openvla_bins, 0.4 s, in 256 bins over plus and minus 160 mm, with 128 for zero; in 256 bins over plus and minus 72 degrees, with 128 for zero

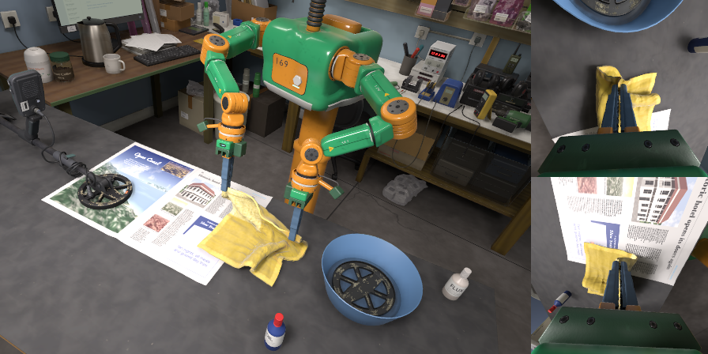R -109 25 935, -14 91 38, 39 -30 87, 2. L 71 148 874, -16 91 39, -39 30 -87, 3. Camera 721, 11 -78 -61

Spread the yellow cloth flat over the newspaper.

90 99 83 122 124 133 0 104 75 85 119 125 128 0
